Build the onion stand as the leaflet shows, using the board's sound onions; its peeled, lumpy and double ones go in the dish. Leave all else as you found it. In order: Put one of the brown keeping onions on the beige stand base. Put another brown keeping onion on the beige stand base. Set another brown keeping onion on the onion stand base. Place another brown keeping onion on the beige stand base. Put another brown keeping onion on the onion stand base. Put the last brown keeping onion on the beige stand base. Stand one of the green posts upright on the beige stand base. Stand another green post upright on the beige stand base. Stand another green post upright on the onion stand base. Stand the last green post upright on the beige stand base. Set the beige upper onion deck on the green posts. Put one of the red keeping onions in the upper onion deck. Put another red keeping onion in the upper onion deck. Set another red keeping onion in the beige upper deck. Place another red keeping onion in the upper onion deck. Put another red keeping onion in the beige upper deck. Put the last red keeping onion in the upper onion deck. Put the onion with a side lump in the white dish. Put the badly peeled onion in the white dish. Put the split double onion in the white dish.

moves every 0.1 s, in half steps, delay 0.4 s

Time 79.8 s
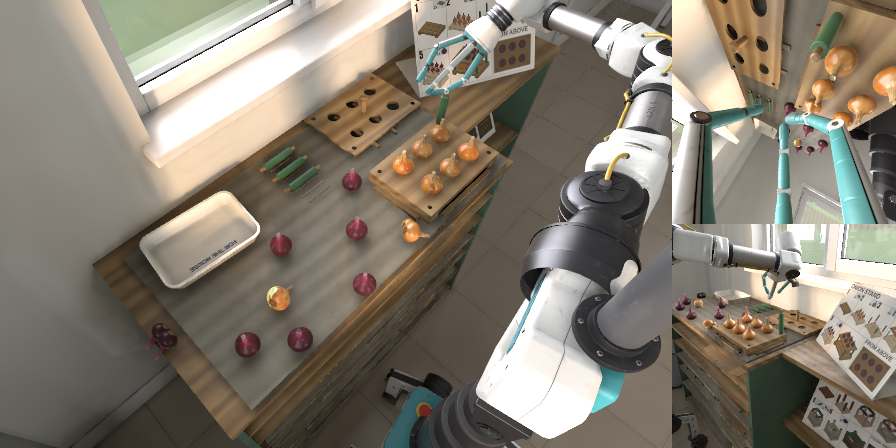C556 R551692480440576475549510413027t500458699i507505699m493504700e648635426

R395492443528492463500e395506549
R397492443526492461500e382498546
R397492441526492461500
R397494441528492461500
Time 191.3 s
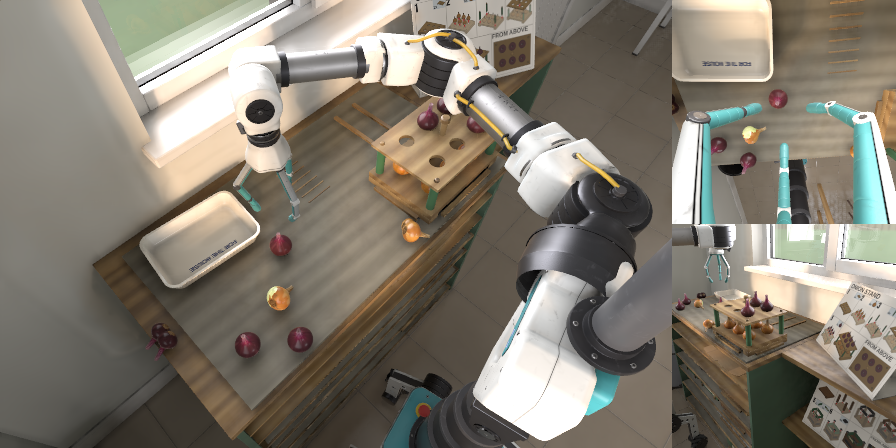C556 R466703398501600500598499520077t500455699i539523699m461523699e547638430

hold
hold
hold
R500506498t500503500i498498500m502498500
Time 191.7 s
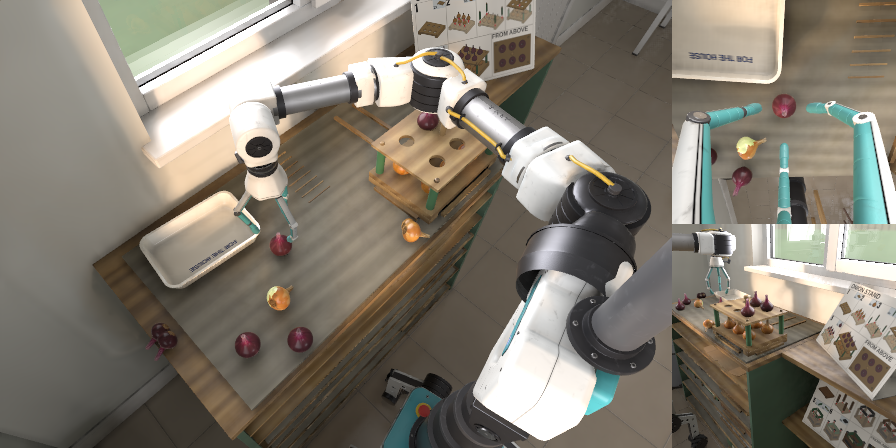C556 R464717397500600500597500523077t500455699i539523699m461523699e547644430

R500518498t500505500i496497500m504497500
R498540498
R498558500i497498500m503498500
R496570500t500508499i490495498m510495498
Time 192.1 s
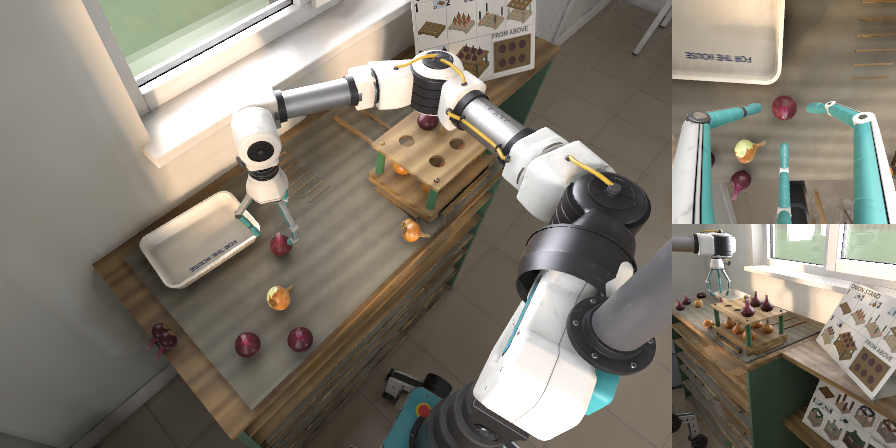C556 R464718397500600500597500523077t500455699i539523699m461523699e547644430

R498568498t500502500i497498500m503498500
R500554496t500499501i501501501m499501501
R500536498t500496501i505503501m495503501
R500518498
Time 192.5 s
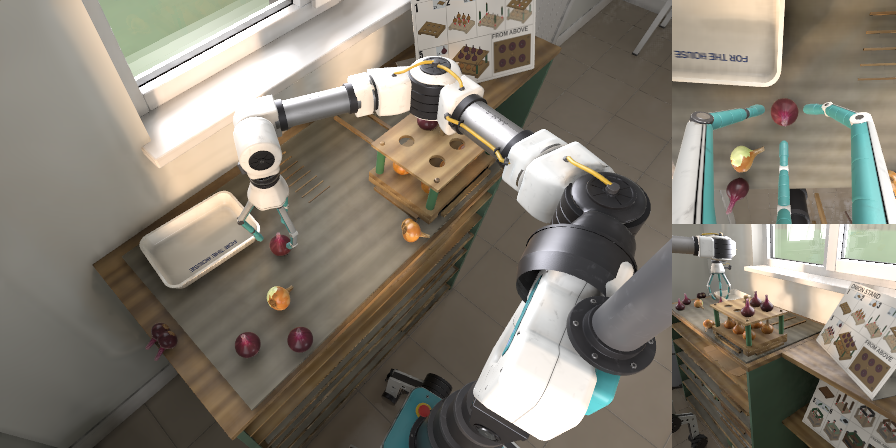C556 R464727397500600500597500523064t500461699i533519699m467519699e546648429

hold
hold
hold
Rt500503500i498499500m502499500
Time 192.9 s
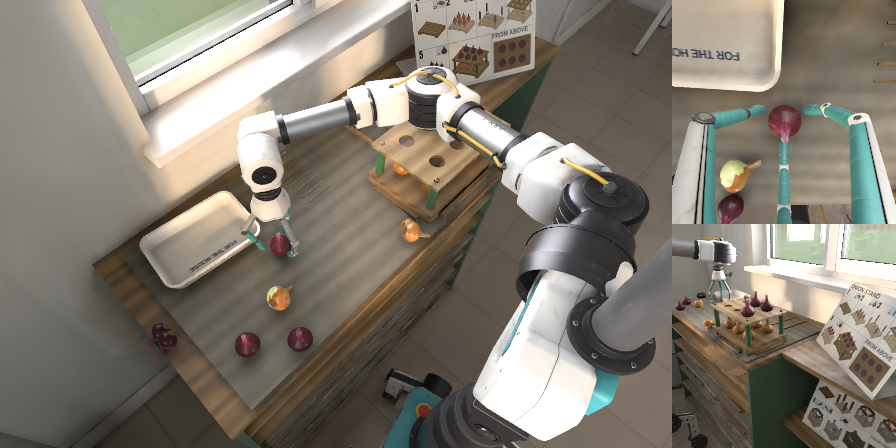C556 R463735397500600500597500523066t500461700i534520699m466520699e546652428

Rt500509500i493496500m507496500
Rt500512500i490494500m510494500
Rt500512500i490494500m510494500
Rt500501500i500501500m505497500
Rt500505498i493496498m507496498
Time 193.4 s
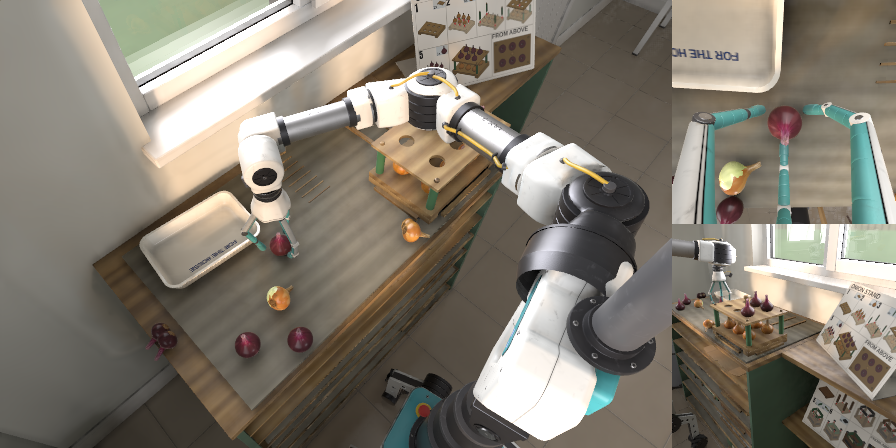C556 R463736397500600500597500523061t500464700i532519699m468519699e546652428

Rt500511496i485491495m514492495
Rt500516496i479488494m520489494
R502496496t500515496
R502484496
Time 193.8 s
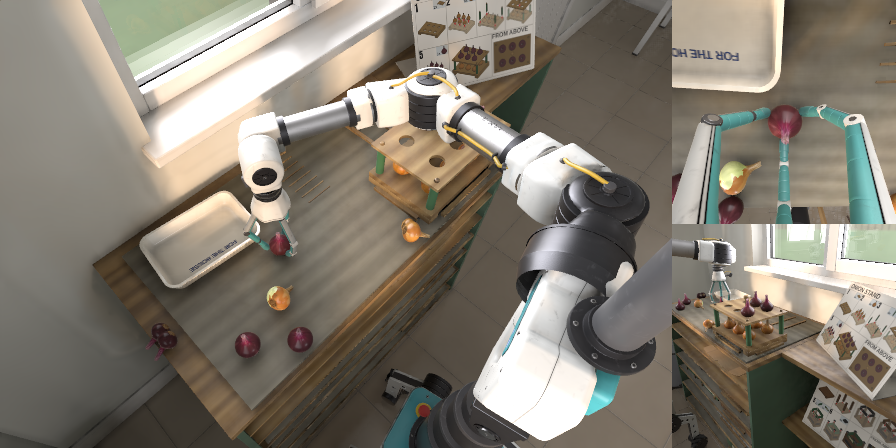C556 R463736397500600500597500523050t500470699i528516700m472516700e546652428

R502468498
R502438498
R506414500
R512392503e511448513
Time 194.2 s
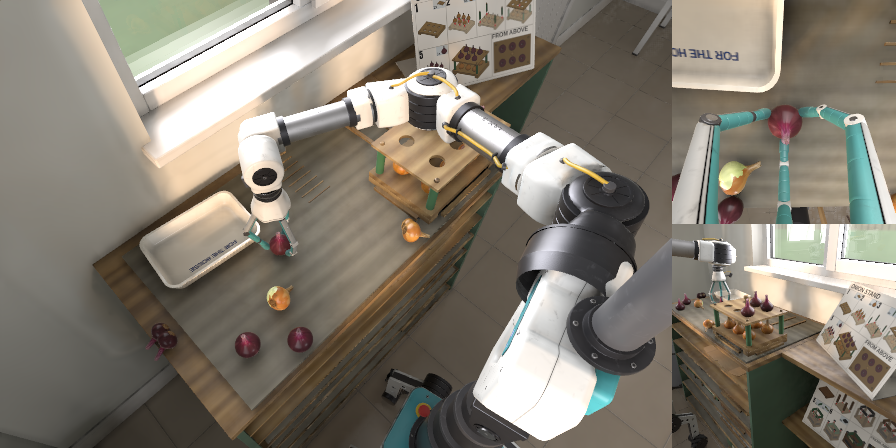C556 R464735397500600500597500523048t500472699i527516699m473516699e546652428

R522380507e521438517
R535376514
R549380520
R567390529
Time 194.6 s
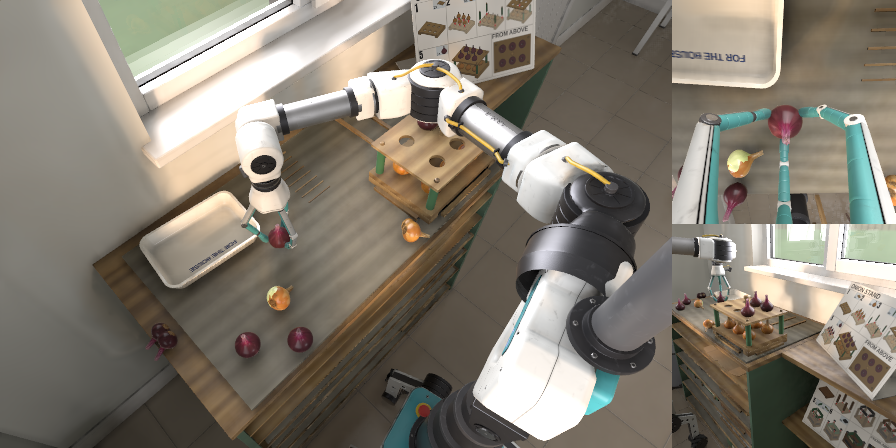C556 R464723398500600500597500523048t500472699i527516699m473516699e548646430

R580404536
R596424541
R606442547
R614462552
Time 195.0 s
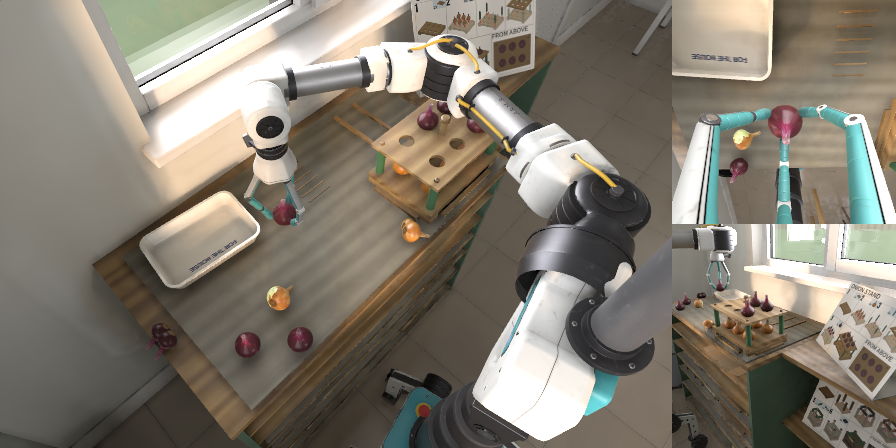C556 R472702402499600500597501523048t500472699i527516699m473516699e555636434

R616476554
R618488554
R620494552
R620498552
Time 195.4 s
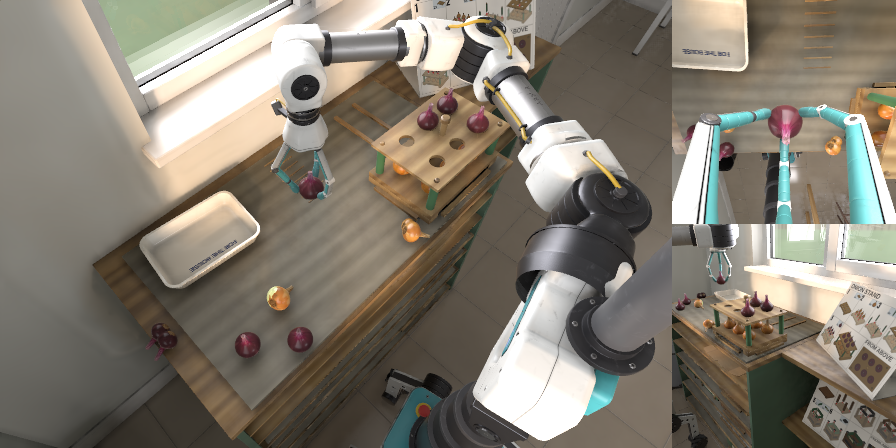C556 R489691410499600500597501523048t500472699i527516699m473516699e572632440

R620498552
R618498554
R618496554
R618496554
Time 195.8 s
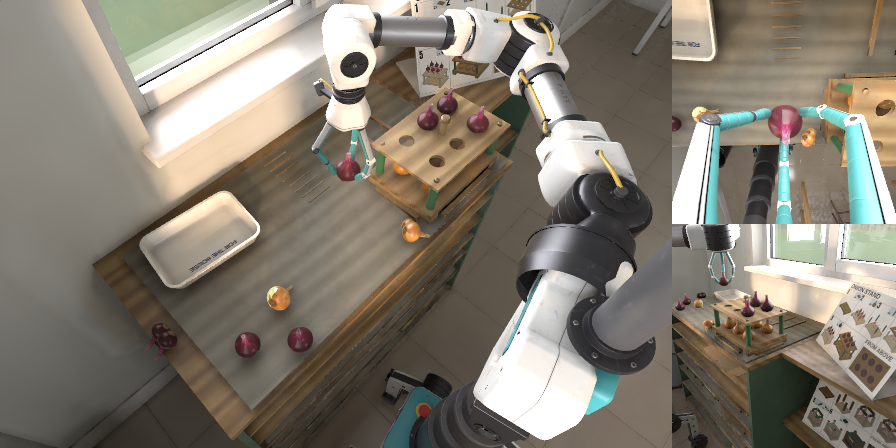C556 R510690420499600500597501523048t500472699i527516699m473516699e595633442

R620496554
R620498554
R620500554
R618502554
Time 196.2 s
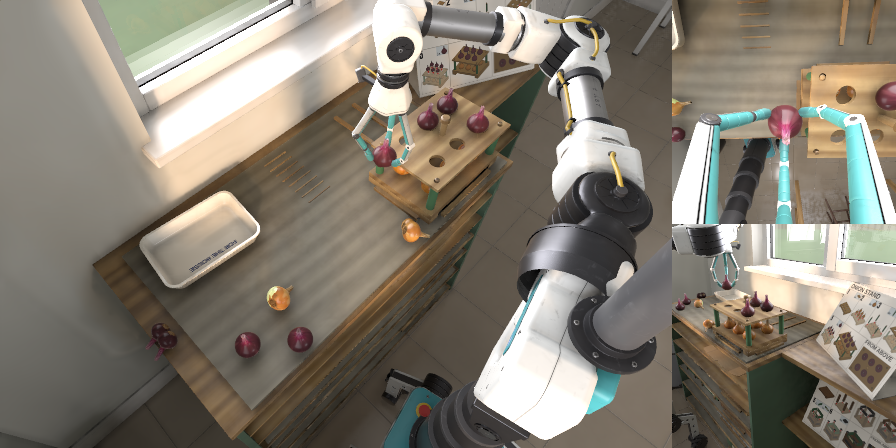C556 R533690431499600500597501523048t500472699i527516699m473516699e617635439

R618506552
R616516552t500513497i480488494m520489494
R608524549e589506440
R584536538e566510453
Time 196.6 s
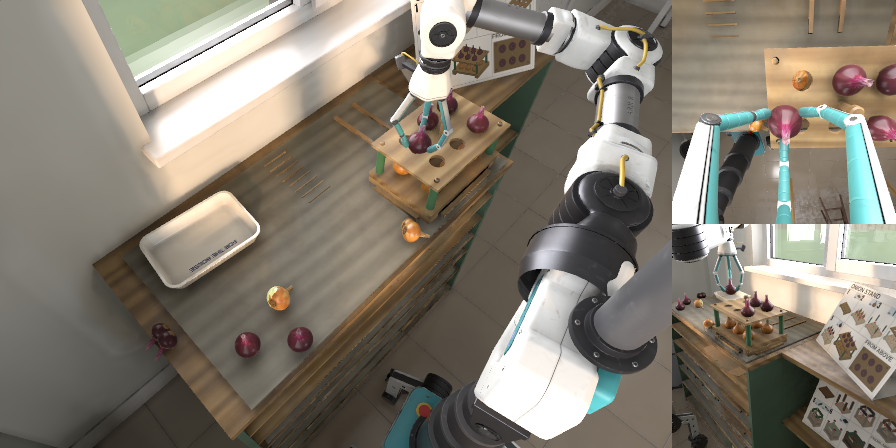C556 R551690440500600500597501523048t500472699i527516699m473516699e638636431

R557544523
R528540509
R512532503
R502516498
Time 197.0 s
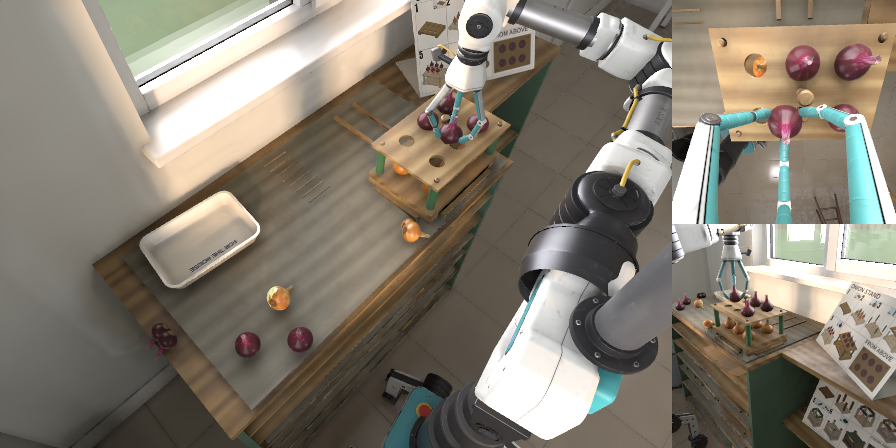C556 R570695449500600500597500523048t500472699i527516699m473516699e653636422

hold
hold
hold
R500498498t500507499i490494498m510495498
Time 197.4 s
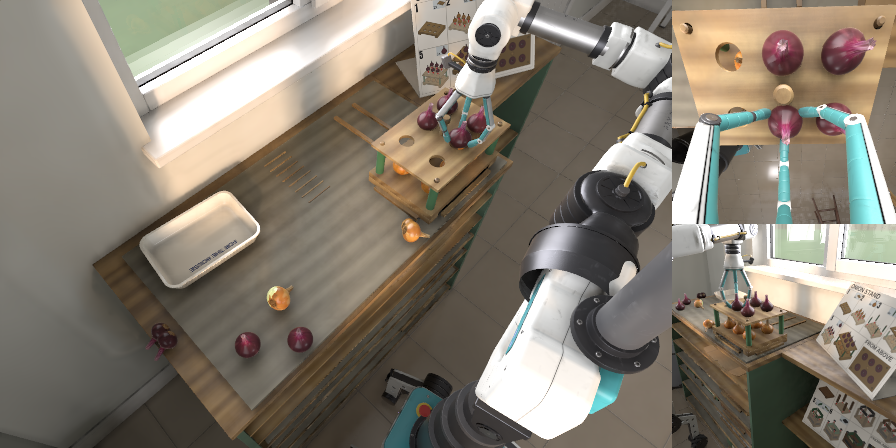C556 R574701451500600500597500523048t500472699i527516699m473516699e656637419

R498500498t500501500i500500501m500500501
Rt500499500i501500500m499500500
Rt500499500i501501500m499501500
Rt500498499i502501499m499501499
R500496496t500498500i502501500m498502500
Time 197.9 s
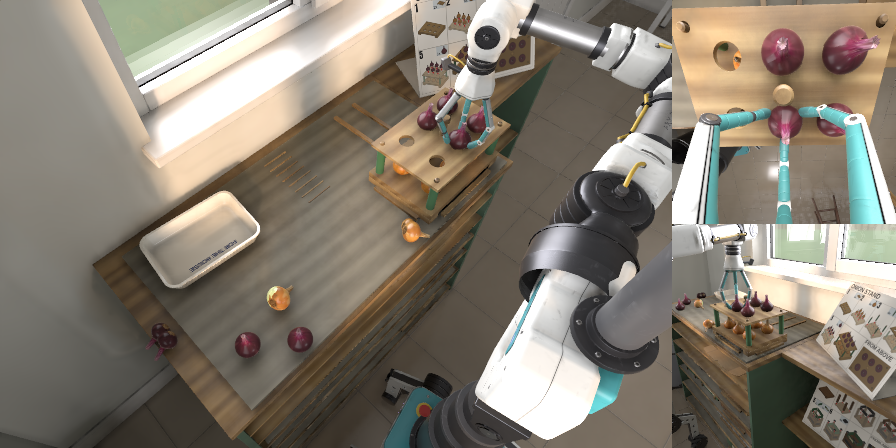C556 R574701451500600500597500523050t500471699i528516699m472516700e656637419

R500484496t500490500i507504500m493504500
R498466494t500487501i510505500m490505500
R491438486i508504500m492504500
R481416473
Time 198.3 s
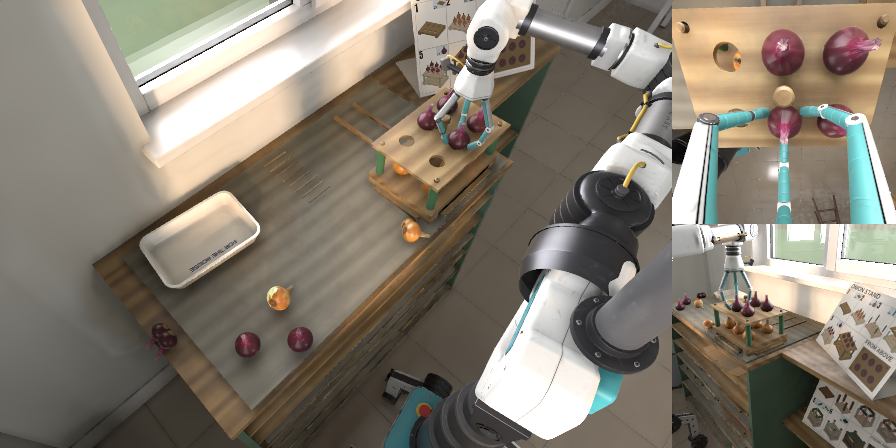C556 R574702451500600500597500523055t500468699i530518699m470518699e656637419

R460408450
R441414427t500499500
R426434408
R417452398
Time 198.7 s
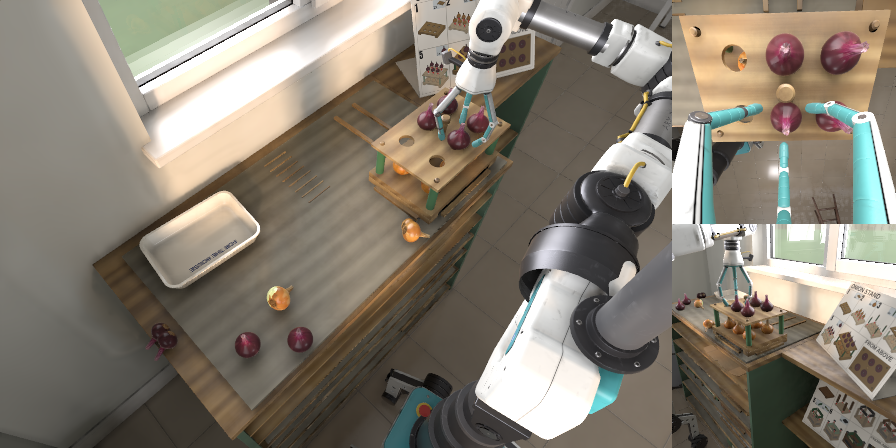C556 R572691449500600500597500523077t500455700i539522699m461523699e655636420

R415472394
R411482392
R411492390e408490542
R411494390
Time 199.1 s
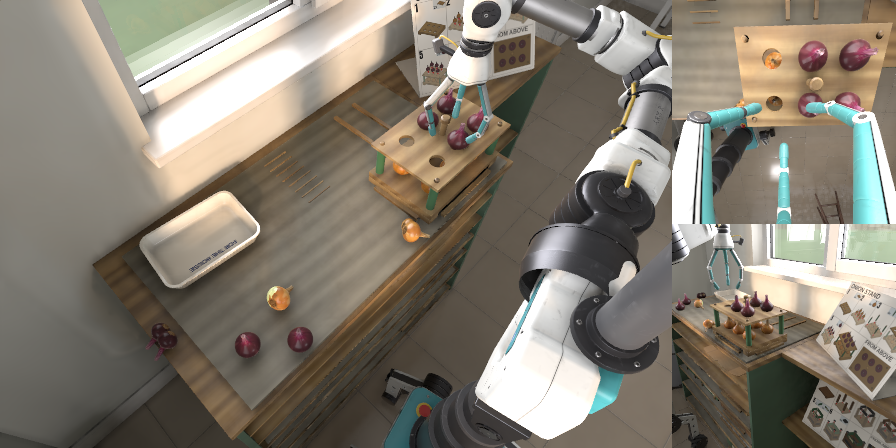C556 R561681436500600500597500523077t500455700i539522699m461523699e645635428

R411496390
R411498390
R411498392
R411498390
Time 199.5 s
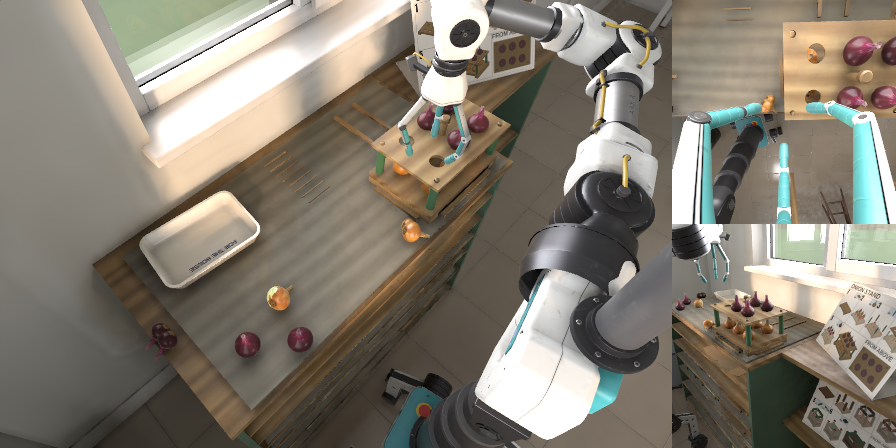C556 R545679417500600500597500523077t500455700i539522699m461523699e627633436

R411498390
R411498390
R411498390
R413498390
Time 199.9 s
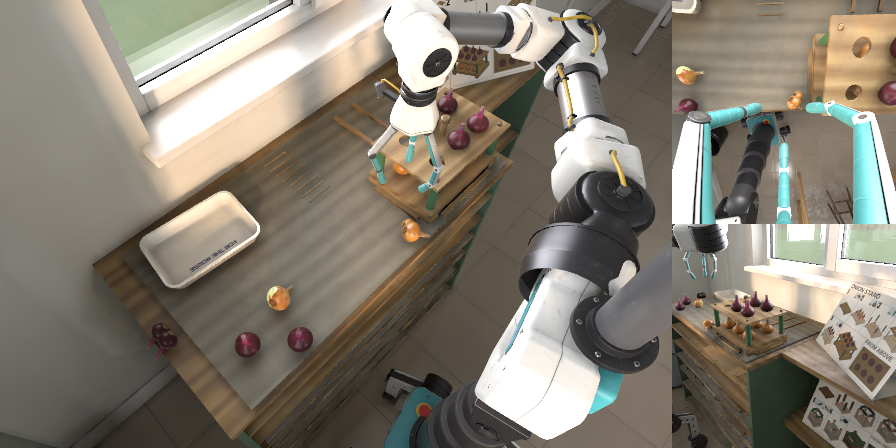C556 R530679399500600500597500523077t500455700i539522699m461523699e602631442

R413498390
R413498390
R411502392
R411510392
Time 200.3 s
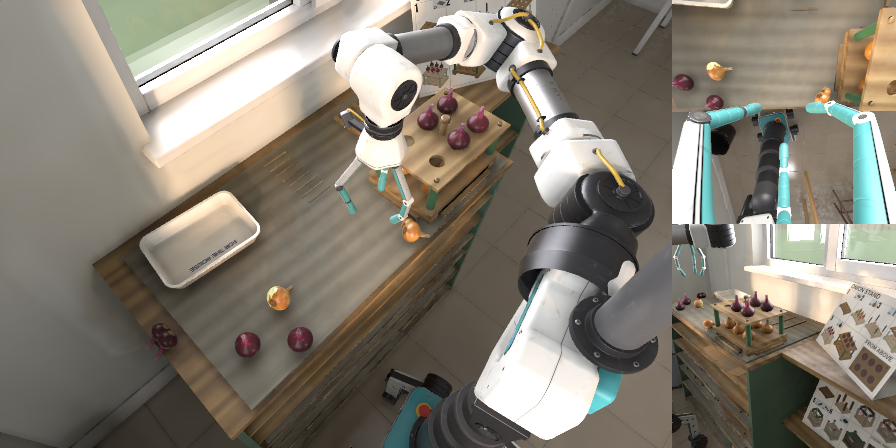C556 R514679380501600500597499523077t500455700i539522699m461523699e574630440

R415524394
R419540398e407466439
R426562406
R434580419
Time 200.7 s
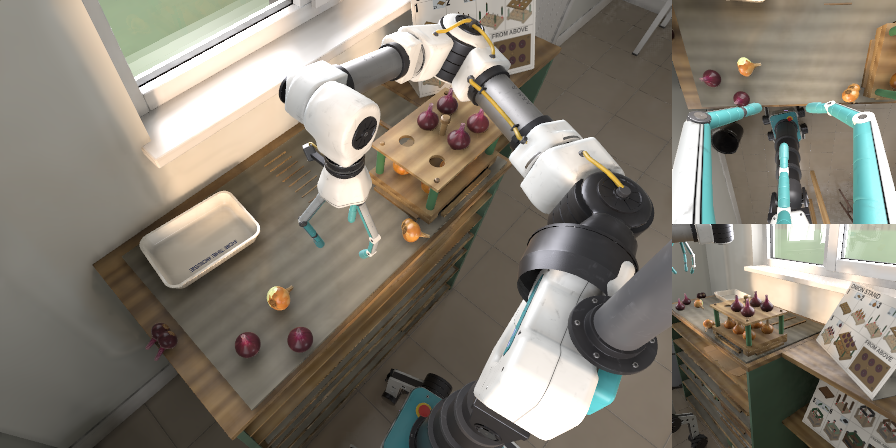C556 R499680361501600500597499523077t500455700i539522699m461523699e548628430

R447602433
R460616450
R474618467
R485610477
